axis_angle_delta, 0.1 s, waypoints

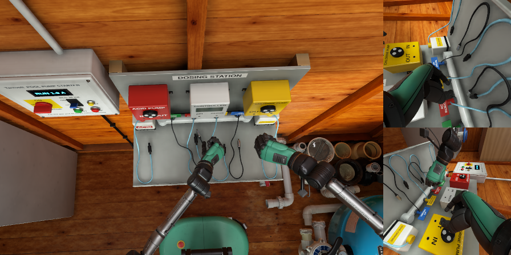R 525 -186 258, 76 0 -65, 0 100 0, 10, tips 15 29 124, 15 65 125, 6 43 74, -10 40 66, -22 39 60. L 555 -7 89, 74 26 -63, -35 94 -2, 5, tips 15 -32 125, 15 -61 126, 6 -44 74, -10 -41 65, -22 -39 59. Camera 333 77 1156, 26 -2 -97, -4 -100 1

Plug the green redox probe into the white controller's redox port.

right position: 0.0 0.0 0.0; rotation: 0.85 0.52 0.13 0.4; gripper: 1.0; thumb: 0.0 0.0 0.0; index: 0.0 0.0 0.0; middle: 0.0 0.0 0.0; ring: -0.1 0.0 -0.1; little: 0.0 0.0 0.0
left position: 0.8 1.1 -5.7; rotation: 0.24 0.41 0.88 1.5; gripper: 0.6; thumb: 0.0 0.0 -0.1; index: 0.0 -0.1 0.0; middle: 0.0 0.0 0.0; ring: 0.0 0.1 0.0; little: 0.0 0.0 0.0
